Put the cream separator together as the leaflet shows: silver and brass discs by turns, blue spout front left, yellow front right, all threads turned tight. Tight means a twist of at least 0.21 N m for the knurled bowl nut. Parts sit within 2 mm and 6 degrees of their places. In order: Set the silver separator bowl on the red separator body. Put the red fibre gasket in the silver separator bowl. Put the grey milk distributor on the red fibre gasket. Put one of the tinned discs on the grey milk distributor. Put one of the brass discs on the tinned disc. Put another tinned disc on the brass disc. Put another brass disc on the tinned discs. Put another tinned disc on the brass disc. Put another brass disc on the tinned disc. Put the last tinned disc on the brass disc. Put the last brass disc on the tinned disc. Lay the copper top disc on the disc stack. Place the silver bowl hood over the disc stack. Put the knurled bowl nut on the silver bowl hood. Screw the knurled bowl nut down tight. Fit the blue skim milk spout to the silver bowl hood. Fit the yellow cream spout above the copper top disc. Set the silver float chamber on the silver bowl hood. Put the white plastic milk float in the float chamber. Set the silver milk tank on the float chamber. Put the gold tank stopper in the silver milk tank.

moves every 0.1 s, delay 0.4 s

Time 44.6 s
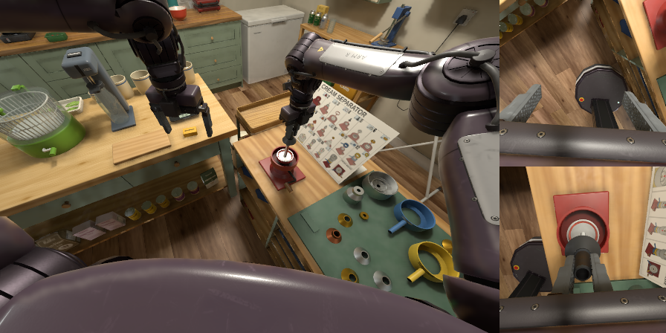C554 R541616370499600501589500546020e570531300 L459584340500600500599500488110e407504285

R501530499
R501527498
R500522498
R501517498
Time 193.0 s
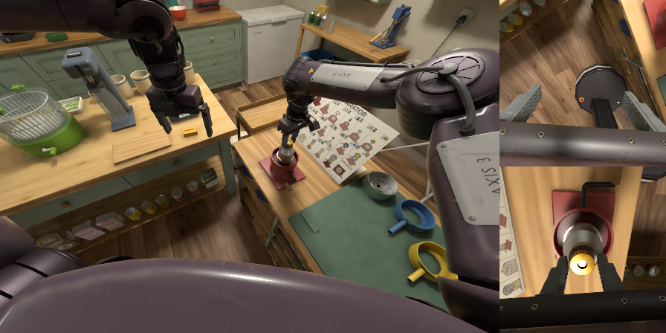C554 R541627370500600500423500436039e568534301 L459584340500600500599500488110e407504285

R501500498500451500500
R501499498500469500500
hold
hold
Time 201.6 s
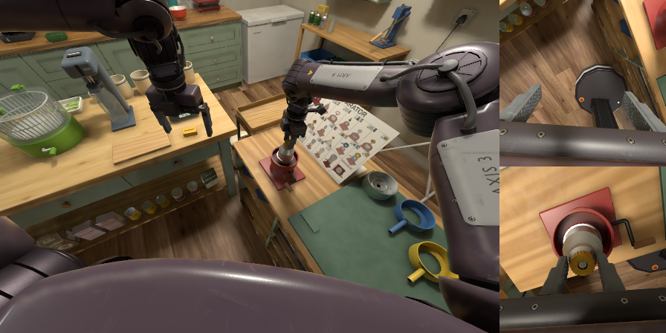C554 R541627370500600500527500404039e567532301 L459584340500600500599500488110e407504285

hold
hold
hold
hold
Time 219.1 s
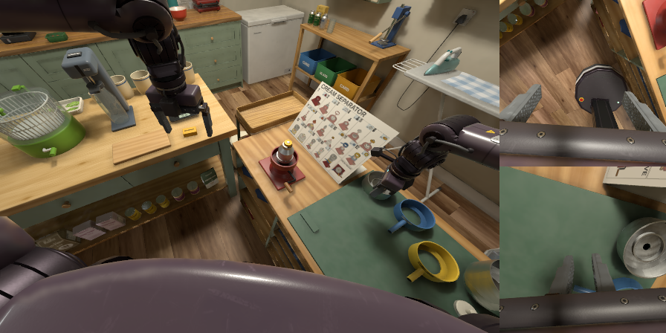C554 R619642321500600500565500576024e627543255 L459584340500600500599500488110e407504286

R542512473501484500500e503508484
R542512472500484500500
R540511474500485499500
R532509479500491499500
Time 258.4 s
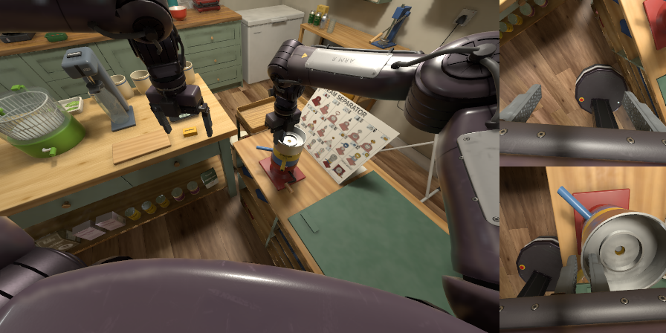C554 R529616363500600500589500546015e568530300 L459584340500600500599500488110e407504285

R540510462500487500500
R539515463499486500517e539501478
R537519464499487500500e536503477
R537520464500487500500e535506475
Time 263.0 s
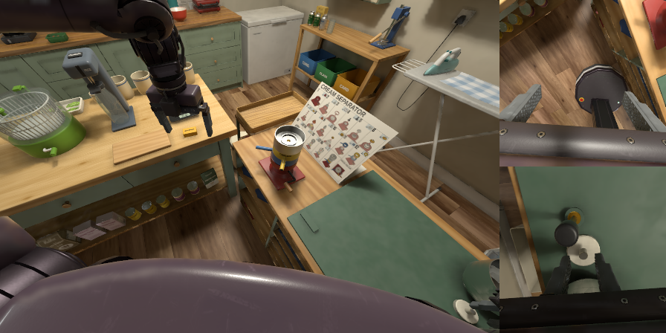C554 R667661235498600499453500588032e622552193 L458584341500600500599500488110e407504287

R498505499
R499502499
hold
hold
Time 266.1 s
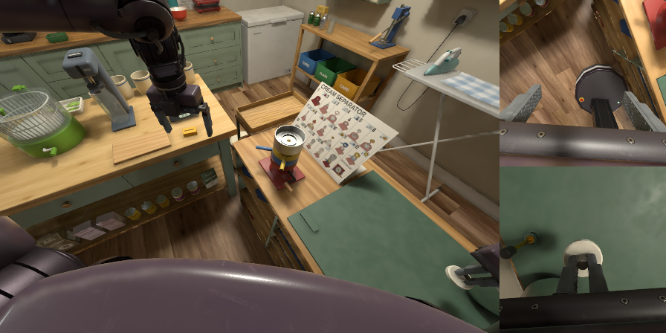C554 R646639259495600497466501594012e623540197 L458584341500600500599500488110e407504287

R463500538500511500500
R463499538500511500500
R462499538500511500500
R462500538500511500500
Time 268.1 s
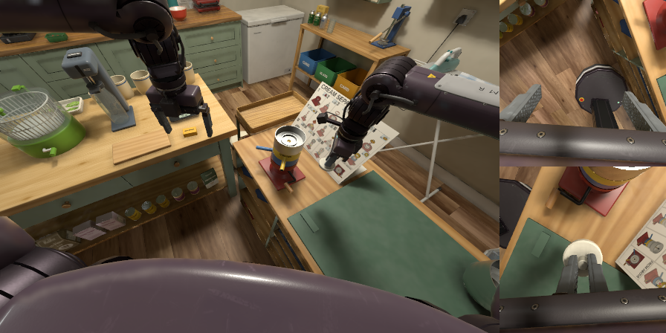C554 R568617341495600502545500589012e614537277 L459584340500600500599500488110e407504286

R466497536501509500500
R470502530501506500500
R477506522
R488514512
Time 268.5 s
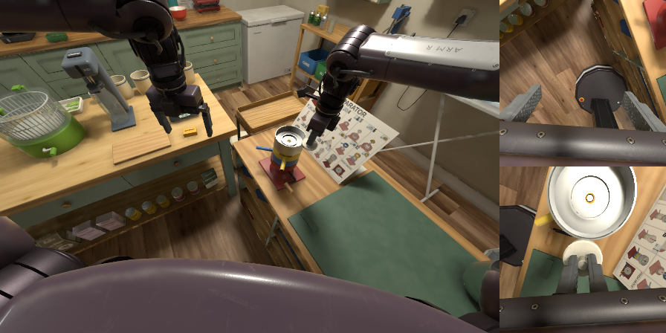C554 R553609357495600503559500581012e594524289 L459584340500600500599500488110e407504286

R497519503
R501513499
R501504498500500501500
R501499498
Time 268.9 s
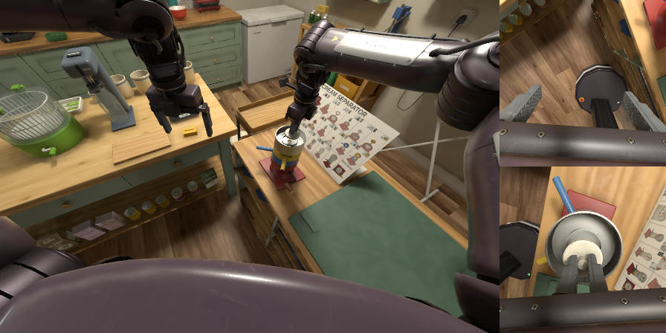C554 R541610369496600504564500576012e576526297 L459584340500600500599500488110e407504285

hold
hold
hold
hold
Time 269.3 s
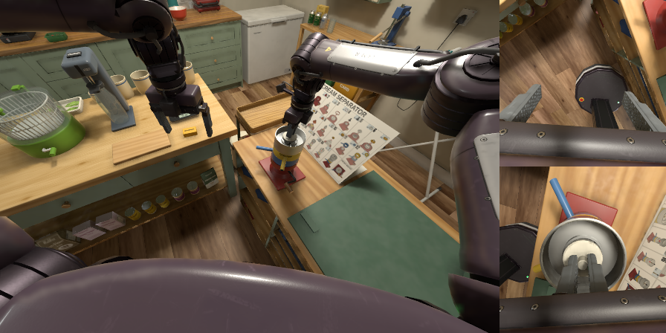C554 R541615370495600504564500576012e574530299 L459584340500600500599500488110e407504285

R502499497
hold
hold
hold
R501502499
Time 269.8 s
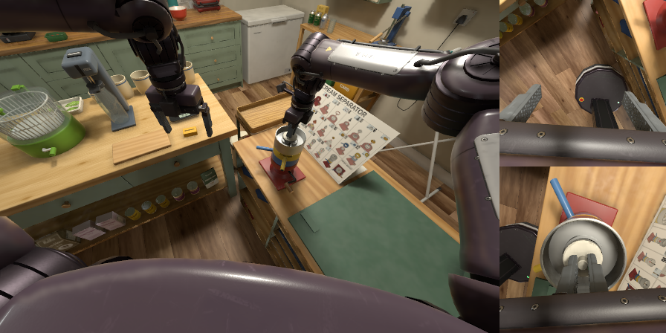C554 R541615370495600504564500576012e574530299 L459584340500600500599500488110e407504285

R501504499
R501503498
R501501498
hold
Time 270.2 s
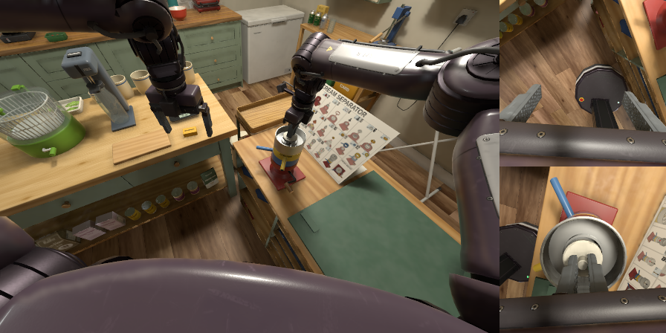C554 R541615370495600504564500576012e575530299 L459584340500600500599500488110e407504285

R501500498
hold
hold
R501501498
hold
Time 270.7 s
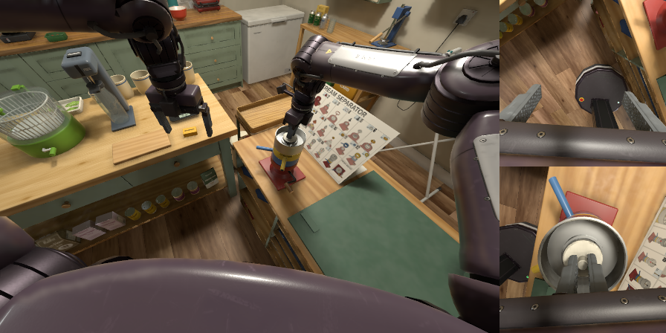C554 R541616370495600504564500576012e575531299 L459584340500600500599500488110e407504285

R501502498
R501503498
R501504498
R500504499
R500503499
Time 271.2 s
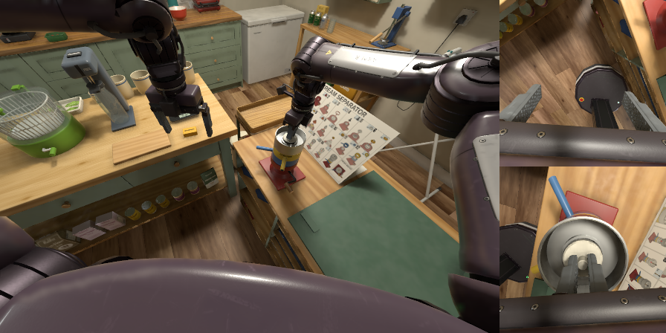C554 R541617370495600504564500576012e575531299 L459584340500600500599500488110e407504285

R500502498
R501501498
hold
hold
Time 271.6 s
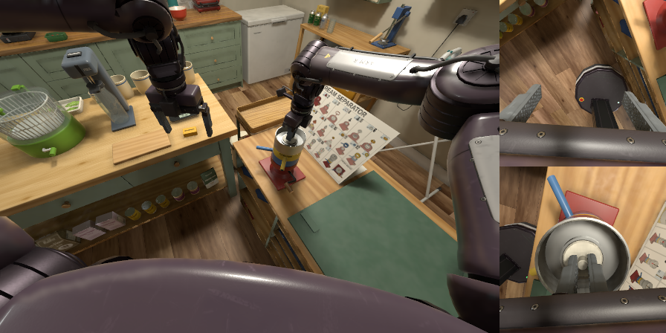C554 R541619370495600504564500576012e575532300 L459584340500600500599500488110e407504285

hold
R501499498500500500513
hold
hold
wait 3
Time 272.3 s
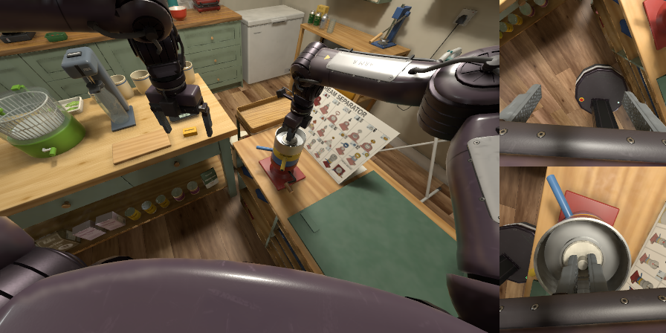C554 R541620370495600504564500576012e575532300 L459584340500600500599500488110e407504285

R500493498
R501482498
R506478493
R514483485
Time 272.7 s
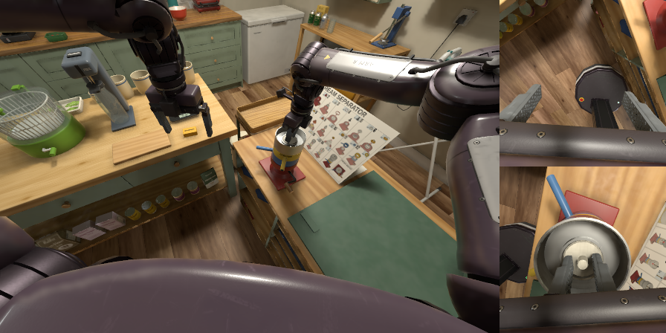C554 R541620370495600504564500576025e575532300 L459584340500600500599500488110e407504285

R523491476500501500500e528489487
R533498467500502500500e539491482
R538505463499503500500
R538512463499503500500
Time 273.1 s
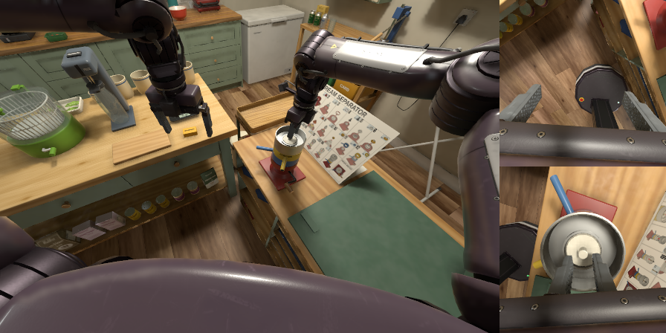C554 R543613368495600504564500577025e576529298 L459584340500600500599500488110e407504285

R537518463499503500500
R537519464499504499500
R536519464499503499500e531508474
R535519464500503500500e528507472
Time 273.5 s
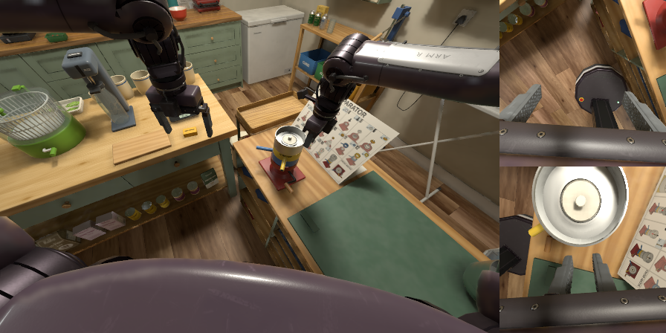C554 R557614355496600504567500574025e593526290 L459584340500600500599500488110e407504286

R536519464500503500500e528512470
R536519464499503500500e526514469
R536519464499504499500e523514468
R536519465500503499500e521514465
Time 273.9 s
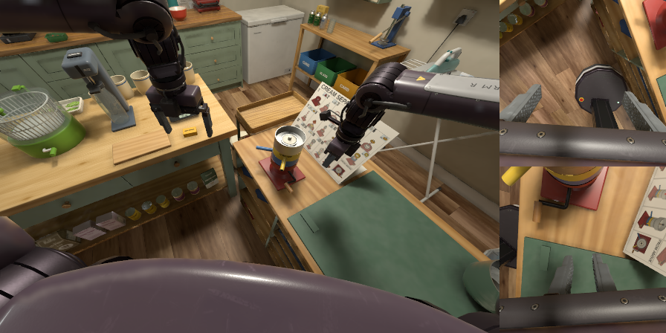C554 R573622339497600503570500571025e610529278 L459584340500600500599500488110e407504286

R535519464499503500500e520521463
R535519464499503500500e517524462
R536517464500503499500e513521460
R537512463500504499500e510522457
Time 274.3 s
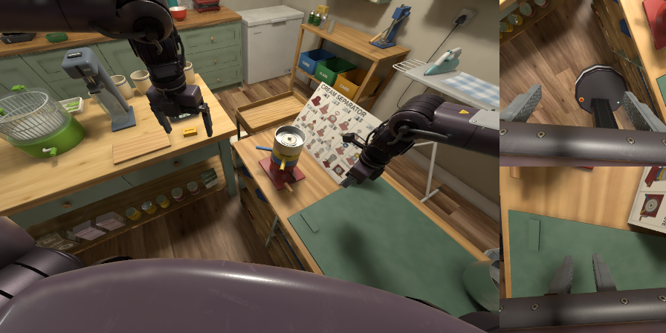C554 R589631324497600503574500567025e623535262 L459584340500600500599500488110e407504286

R537506462499504499500e507522455
R538502462499503499500
R538499463500503499500
R538499462499504499500e496513459
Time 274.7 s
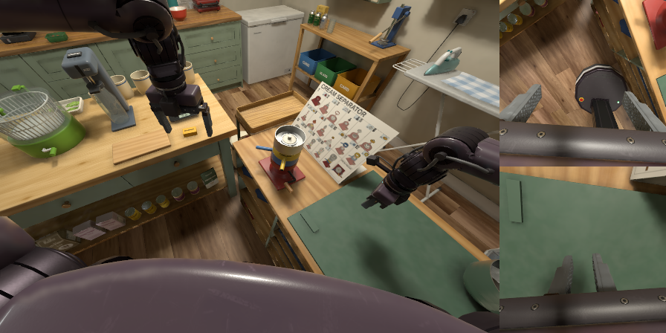C554 R605639308497600503577500564025e631544243 L459584340500600500599500488110e407504286

R537500462499504499500e494505464
R537500462499503499500e493498467
R538499462499503499500e493492471
R538499462500504499500e493487475
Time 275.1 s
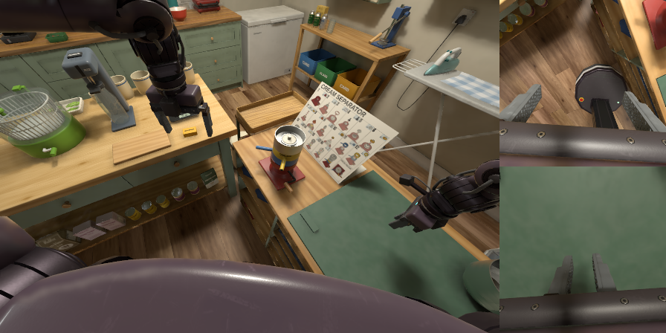C554 R622640292498600502581500559025e632555221 L459584340500600500599500488110e407504286

R537499462500504499500e492484479 Le502500502
R538499462500504499500e493480485 Le502501502
R538499462499503500500e494477489
R537499463499503499500e496478496
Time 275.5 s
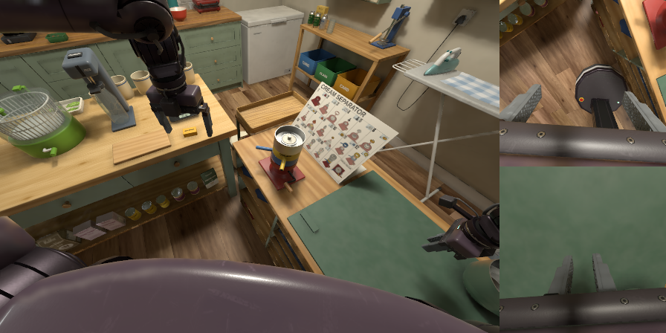C554 R640640275499600501584500555025e628555205 L458584341500600500599500488110e407504287

R537499463499503499500
R538499462500504499500
R534500465
R526499472
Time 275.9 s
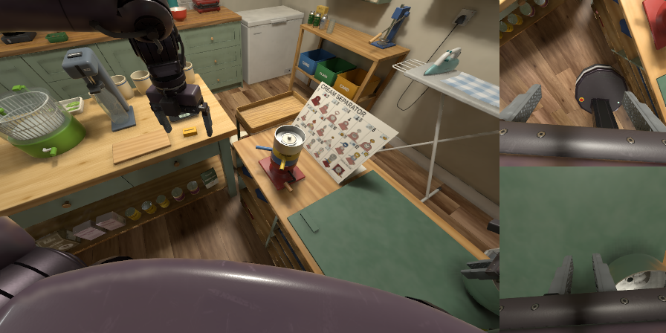C554 R657640258499600500586501550025e625546198 L458584341500600500599500488110e407504287

R516499482
R506499492
hold
hold
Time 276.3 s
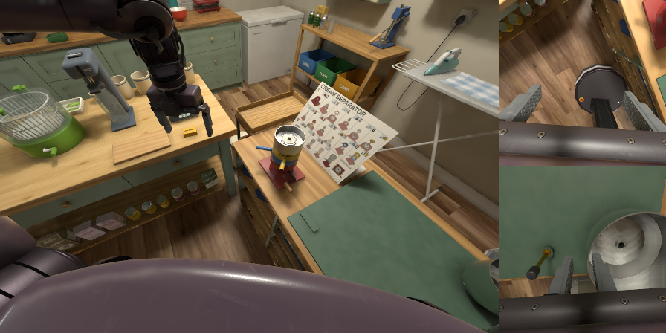C554 R673640243500600500588500547025e623542196 L458584341500600500599500488110e406504287

hold
hold
hold
R497499500
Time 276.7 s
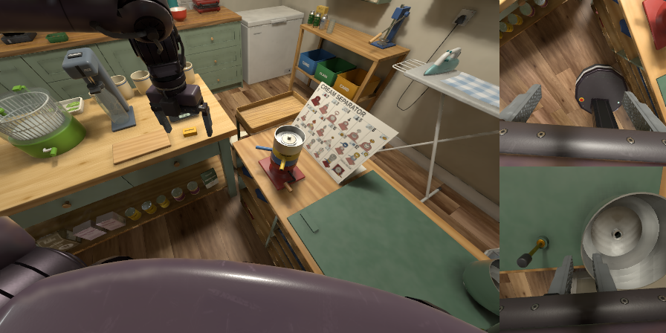C554 R676640240500600500588500547025e623541196 L458584341500600500599500488110e406504287

R497499500
hold
hold
R499505499
R499512499
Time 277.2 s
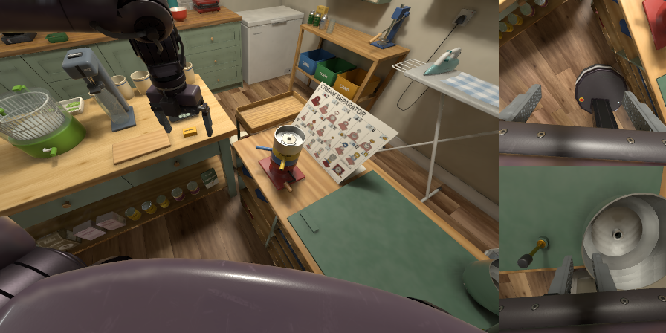C554 R675640240500600500588500547025e623541196 L458584341500600500599500488110e406504287

R499520500
R499525500
R499523499
R499517499
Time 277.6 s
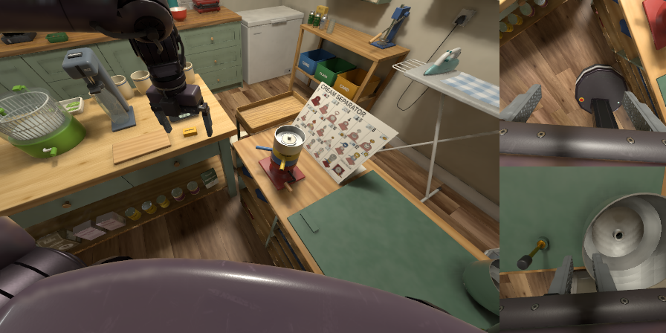C554 R676642240500600500588500547025e623541196 L458584341500600500599500488110e407504287

R499510499
R499506499
hold
hold
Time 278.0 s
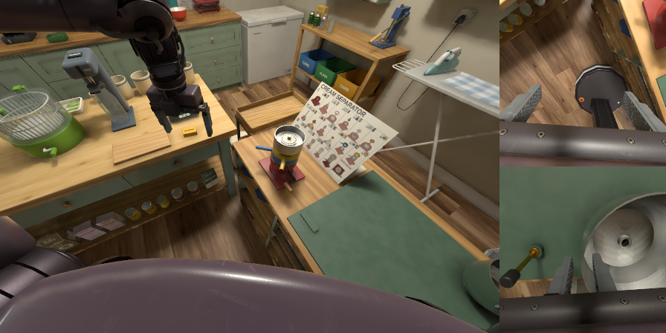C554 R675653240500600500588500547025e625544200 L458584341500600500599500488110e406504287

R499499499500500500474
hold
hold
hold
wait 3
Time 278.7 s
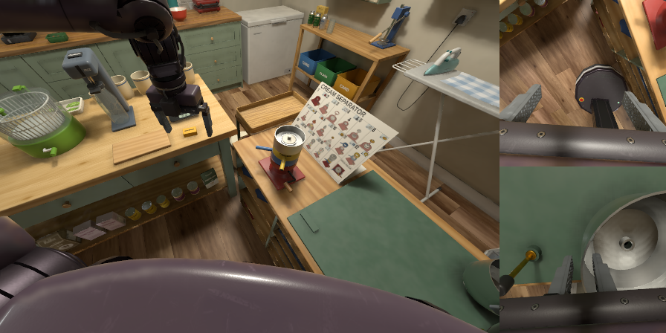C554 R676655240500600500588500547025e626544201 L458584341500600500599500488110e406504287

hold
R496490502
R490483506
R480483515e496500491
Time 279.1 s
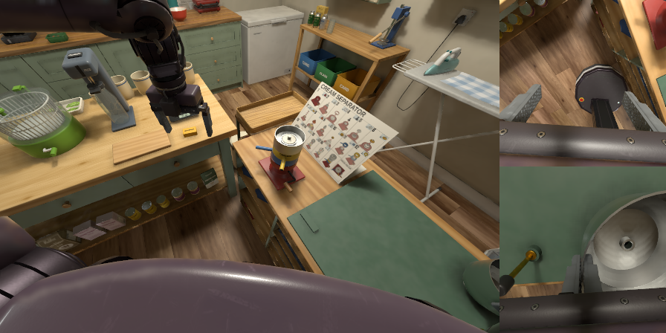C554 R676655240500600500588500547003e626544201 L458584341500600500599500488110e406504287

R468488524
R461490530501500499500
R458492532
R457492534
